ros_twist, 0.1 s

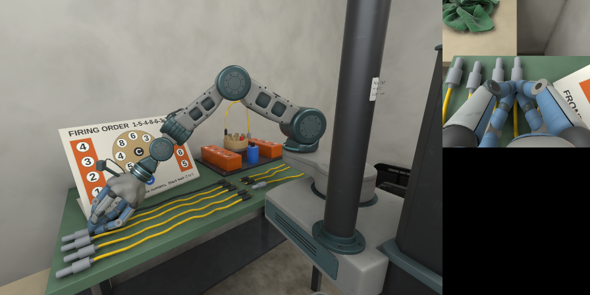R 270 639 26, -15 74 -66, 79 -31 -53, 3, tips 0 -8 160, 10 0 160, 0 14 158, -14 0 159. Base. Camera -284 476 355, 90 -33 -27, -36 -93 -5

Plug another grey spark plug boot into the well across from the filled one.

twist: {linear: {x: 0.001, y: 0.000, z: -0.009}, angular: {x: 0.00, y: 0.00, z: 0.00}}
gripper: {position: 0.000}
thumb: {thumb_x: 0.000, thumb_y: 0.000, thumb_z: 0.000}
index: {index_x: 0.013, index_y: 0.000, index_z: 0.018}
middle: {middle_x: 0.000, middle_y: 0.009, middle_z: 0.013}
ring: {ring_x: -0.012, ring_y: 0.000, ring_z: 0.014}
cmd_vel: {linear: {x: 0.000, y: 0.000}, angular: {z: 0.00}}
